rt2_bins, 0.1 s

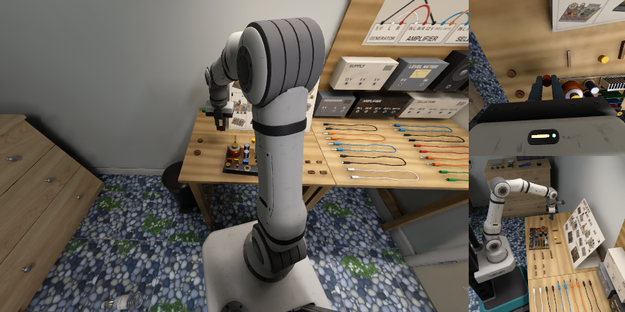R 553 56 89, 0 0 -100, -35 -94 0, 18. Base. Head -14 50. Camera -2 132 552, 62 -15 -77, -24 -97 0

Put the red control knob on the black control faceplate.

0 109 125 128 128 128 128 233 128 128 128 128 128
